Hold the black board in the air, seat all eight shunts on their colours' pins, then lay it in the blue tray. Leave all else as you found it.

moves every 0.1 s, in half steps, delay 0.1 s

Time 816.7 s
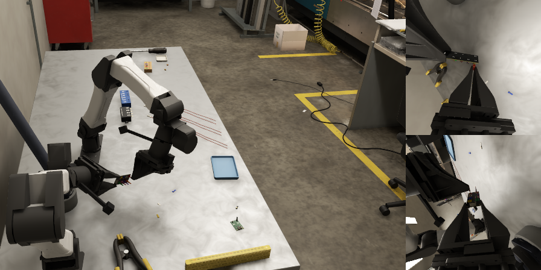C531 R447686491544546577460587471029 L456692498467589469545543578004

R543526445477524484500 L437480547522500531500
R547528441476526481500 L434478547524500532500
R548528439
R545526442477524484500 L437480547
R532522458481518488500 L453484537520500523500
R517516475487510494500 L470492523513500515500
R507510486493504496500 L484496514507500508500
R500506496496500500500 L494498508504500504500
R499506497497500501500 L495500506504500502500
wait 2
R514512480491508496500 L480496517508500511500
R528518467485514490500 L464490527513500518500
R538524454480520486500 L448484537518500522500
R546526443478526482500 L437480549523498525500
R551528438476528481500 L431478553526498529500
R553528435474530480500 L430478555526498529500
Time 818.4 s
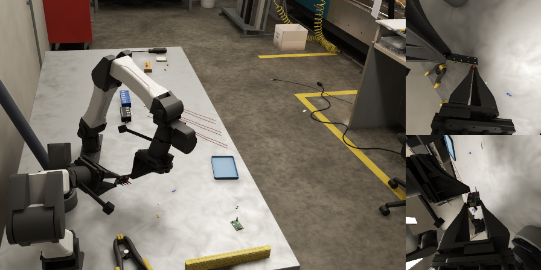C531 R447686491545546577460587471029 L455691499467589470544543579004

L431476553526498529500
R555528434 L433476554
hold
R554526437 L437478551525500526500
R539520453480522486500 L455484536518500518500
R524514470488512492500 L476490521510500512500
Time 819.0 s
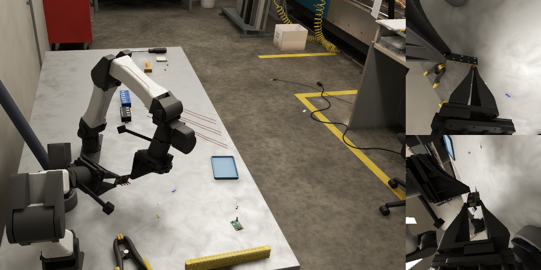C531 R447687491544546577460587471029 L454692499467590470543542580004

R513508482494506495500 L490494511504500504500
R504504491496502498500 L499498502503500499500
R504504493 L502498501501500498500
R504504493496502498500
hold
L500498500
hold
hold
L502498501501500498510
L502498501501500498506
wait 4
L514504489499500497500
